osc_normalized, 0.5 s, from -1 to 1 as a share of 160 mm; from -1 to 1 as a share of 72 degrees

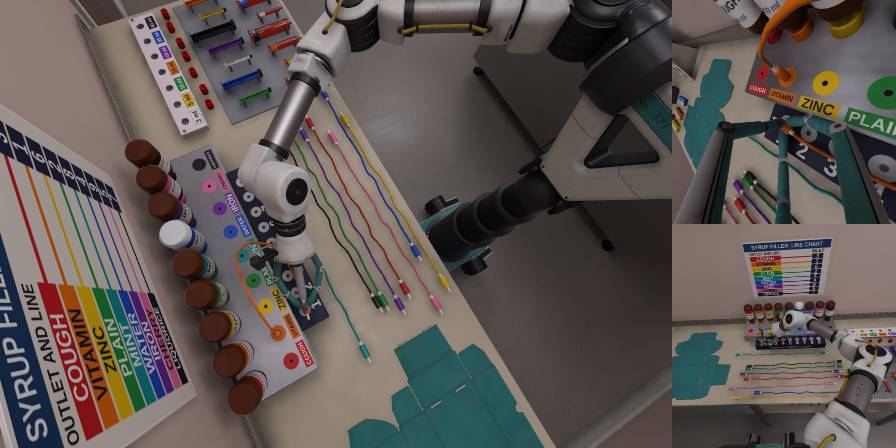R 639 -36 59, 22 64 -73, -18 -71 -68, 9, tips 0 -8 198, 11 4 199, -12 6 199. Base. Camera 624 -16 784, -18 -20 -96, -88 48 7

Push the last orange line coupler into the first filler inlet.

[-0.017, -0.039, 0.164, 0.000, 0.000, 0.000, 1.00, 0.000, -0.006, 0.005, 0.000, 0.000, 0.000, 0.001, 0.007, 0.005, 0.000, 0.000, 0.000]
